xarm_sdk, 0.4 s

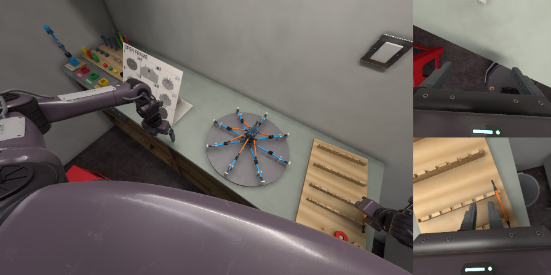R 339 -528 849, 44 -24 -87, -49 -87 0, 20. L 435 332 828, 0 0 -100, 0 -100 0, 110. Base. Camera 118 17 1482, 49 13 -86, 26 -96 0
right.set_servo_cartesian([338.5, -527.7, 849.3, -180.0, -29.9, -29.2])
right.set_gripper_position(152)
left.set_servo_cartesian([435.0, 332.2, 828.5, 179.9, 0.1, 0.0])
left.set_gripper_position(850)
base.move(0.0, 0.0, 0.0)

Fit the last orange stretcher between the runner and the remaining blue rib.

right.set_servo_cartesian([326.1, -570.3, 824.1, -180.1, -34.2, -13.3])
left.set_servo_cartesian([435.8, 331.6, 828.7, 179.9, 0.0, 0.0])
